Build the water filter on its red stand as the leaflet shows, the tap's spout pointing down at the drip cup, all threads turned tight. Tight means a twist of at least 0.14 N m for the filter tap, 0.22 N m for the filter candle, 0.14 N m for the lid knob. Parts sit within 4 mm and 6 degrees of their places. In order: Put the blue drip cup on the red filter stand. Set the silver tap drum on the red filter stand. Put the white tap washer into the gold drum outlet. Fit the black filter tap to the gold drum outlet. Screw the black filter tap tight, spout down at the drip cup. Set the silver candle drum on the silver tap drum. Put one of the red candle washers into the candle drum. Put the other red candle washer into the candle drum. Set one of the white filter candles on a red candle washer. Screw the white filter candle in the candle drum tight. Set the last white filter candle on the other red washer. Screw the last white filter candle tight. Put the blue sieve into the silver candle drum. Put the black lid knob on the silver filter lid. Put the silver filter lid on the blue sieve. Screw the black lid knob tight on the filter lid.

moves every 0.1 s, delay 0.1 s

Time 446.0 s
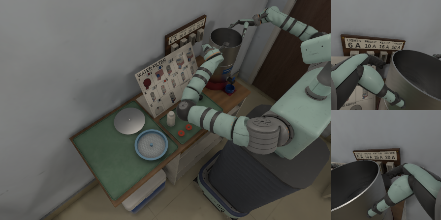C557 R604685507442558443430502572080t512490603i518589604m503590605e702670469 L568685472559557557570498429081t513511603i518411604m504411605e525678366

hold
hold
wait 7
R507487495t500503501i500497501m500497500 L493497486
R515476490t500508501i500491501m500491500 L486495473e483497477
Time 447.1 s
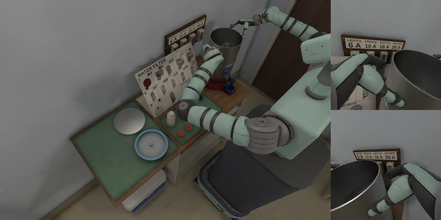C557 R606683507442558443430502572080t512490603i518588605m503589605e704668469 L567685470559557557570498429081t513511603i518411604m504411605e523679364

R517471477503497499500t500511501i500488501m500488500 L480493463501501501500
R516471465506494497500t500512500i500489500m500488500 L475493456500502503500
R511479454509492496500t500511500i500491499m500488500 L471494454500503507500
R504489447510490496500t500501500i500501500m500499500 L469495456500503510500
